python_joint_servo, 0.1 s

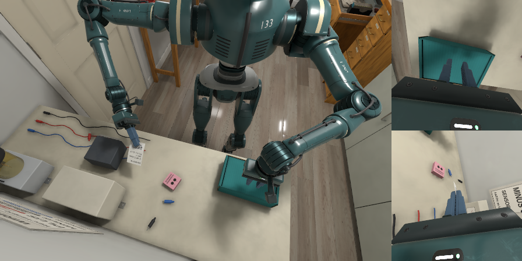R joints 33 96 -74 115 -132 -15 134, 423 -353 144, 76 50 -42, 52 -8 85, 0. L joints 77 24 -84 83 75 -87 47, 522 89 128, 6 -1 -100, -20 -98 0, 24. Torso joints 483. Base. Camera 713 -93 764, -51 -6 -86, -11 99 0
right.servo_j([0.576, 1.675, -1.288, 2.015, -2.309, -0.268, 2.342])
right.gripper.move(0.000)
left.servo_j([1.345, 0.418, -1.466, 1.446, 1.316, -1.514, 0.820])
left.gripper.move(0.024)
torso.move(0.483)
base.move(0.000, 0.000, 0.000)

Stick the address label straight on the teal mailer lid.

right.servo_j([0.674, 1.614, -1.341, 2.071, -1.943, -0.160, 1.979])
left.servo_j([1.344, 0.418, -1.466, 1.447, 1.316, -1.513, 0.820])
